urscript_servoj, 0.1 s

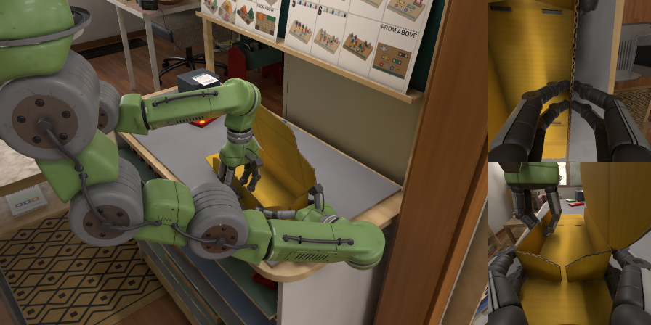R joints 22 12 40 20 113 -125 22, 538 -135 44, 9 96 -28, 100 -9 0, 126, tips 18 -80 140, 18 64 147, -18 62 148, -18 -79 142. L joints -28 -6 78 23 42 -121 63, 482 -17 43, -3 1 -100, -99 11 4, 0, tips 18 9 146, 18 -6 146, -18 -7 147, -18 9 146. Torso joints 677. Base. Camera -8 -737 718, 48 68 -56, 81 -59 -2
servoj([0.3881, 0.2134, 0.6941, 0.3487, 1.9755, -2.1856, 0.3791]) # right
rq_move(0) # right
set_thumb([0.018, -0.080, 0.140]) # right
set_index([0.018, 0.064, 0.147]) # right
set_middle([-0.018, 0.062, 0.148]) # right
set_ring([-0.018, -0.079, 0.142]) # right
servoj([-0.4834, -0.0990, 1.3695, 0.4025, 0.7327, -2.1069, 1.0979]) # left
rq_move(255) # left
set_thumb([0.018, 0.009, 0.146]) # left
set_index([0.018, -0.006, 0.146]) # left
set_middle([-0.018, -0.007, 0.147]) # left
set_ring([-0.018, 0.009, 0.146]) # left
set_torso([0.677])
set_base([0.000, 0.000, 0.0000])

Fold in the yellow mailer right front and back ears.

servoj([0.3868, 0.2082, 0.6913, 0.3513, 1.9732, -2.1834, 0.3708]) # right
set_middle([-0.018, 0.038, 0.150]) # right
set_ring([-0.018, -0.065, 0.147]) # right
servoj([-0.4832, -0.0973, 1.3657, 0.4016, 0.7317, -2.1031, 1.0985]) # left
rq_move(253) # left
set_thumb([0.018, 0.010, 0.145]) # left
set_index([0.018, -0.008, 0.145]) # left
set_middle([-0.018, -0.008, 0.146]) # left
set_ring([-0.018, 0.009, 0.145]) # left
set_base([0.000, 0.000, -0.0001])
